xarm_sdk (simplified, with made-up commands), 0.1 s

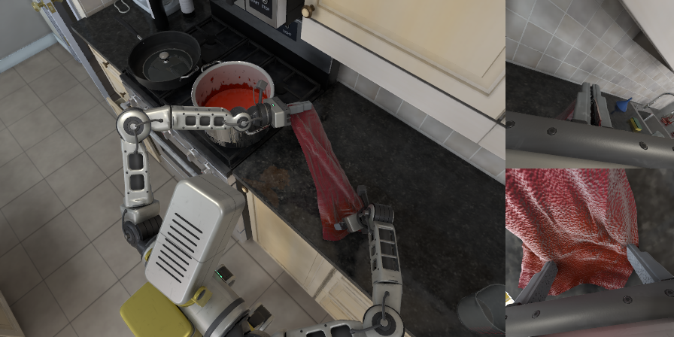R 554 -176 936, 13 29 -95, 92 -40 0, 99. L 626 116 1230, 87 -47 -10, -40 -82 41, 2. Camera 68 -254 1996, 33 38 -86, 70 -71 -5
right.set_servo_cartesian([553.9, -175.9, 935.8, 179.9, -18.5, 66.7])
right.set_gripper_position(765)
left.set_servo_cartesian([625.9, 115.7, 1230.1, 103.8, -64.7, 49.0])
left.set_gripper_position(15)

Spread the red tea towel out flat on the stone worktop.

right.set_servo_cartesian([557.9, -193.4, 932.8, 180.1, -17.8, 69.1])
left.set_servo_cartesian([627.9, 118.0, 1213.8, 109.3, -60.3, 51.1])
left.set_gripper_position(0)
